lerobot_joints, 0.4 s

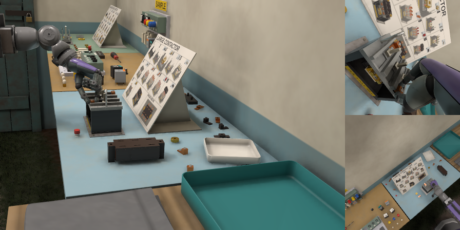R joints -21 92 15 -27 -52 -2, 652 147 106, 21 -43 -88, 92 39 3, 0, tips 15 36 122, 16 63 122, 7 32 71, -8 29 65, -17 30 57. Torso joints 618. Base. Camera 987 -987 479, -6 94 -34, 99 8 5
{"j1.pos": -20.8, "j2.pos": 92.1, "j3.pos": 15.3, "j4.pos": -26.8, "j5.pos": -52.4, "j6.pos": -2.4, "grip.pos": 0, "thumb_x.pos": 14.9, "thumb_y.pos": 36.1, "thumb_z.pos": 122.1, "index_x.pos": 15.7, "index_y.pos": 62.7, "index_z.pos": 122.1, "middle_x.pos": 6.8, "middle_y.pos": 32.0, "middle_z.pos": 70.6, "ring_x.pos": -8.0, "ring_y.pos": 28.7, "ring_z.pos": 64.9, "little_x.pos": -17.1, "little_y.pos": 30.5, "little_z.pos": 56.8, "t1.pos": 618.3, "forward.pos": 0.0, "left.pos": 0.0, "turn_left.pos": 0.0}

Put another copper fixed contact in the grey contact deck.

{"j1.pos": -20.8, "j2.pos": 92.7, "j3.pos": 15.5, "j4.pos": -26.5, "j5.pos": -53.0, "j6.pos": -2.8, "grip.pos": 4, "thumb_x.pos": 14.8, "thumb_y.pos": 31.1, "thumb_z.pos": 122.0, "index_x.pos": 15.2, "index_y.pos": 69.7, "index_z.pos": 122.7, "middle_x.pos": 6.8, "middle_y.pos": 31.9, "middle_z.pos": 73.5, "ring_x.pos": -7.8, "ring_y.pos": 28.6, "ring_z.pos": 67.8, "little_x.pos": -17.1, "little_y.pos": 30.5, "little_z.pos": 58.8, "t1.pos": 618.3, "forward.pos": 0.0, "left.pos": 0.0, "turn_left.pos": 0.0}
